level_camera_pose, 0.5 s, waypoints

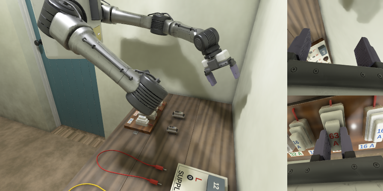R 16 505 783, 14 99 -5, -38 0 -93, 21. L 325 282 659, 46 82 -33, 63 -56 -53, 86. Base. Camera 570, 0 48 88, 100 1 0
R504626446514599495462500407021 L581571415546582467563444447086 B500500500

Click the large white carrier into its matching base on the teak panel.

R504626446514599495462500408035 L581571415546583467563444447086
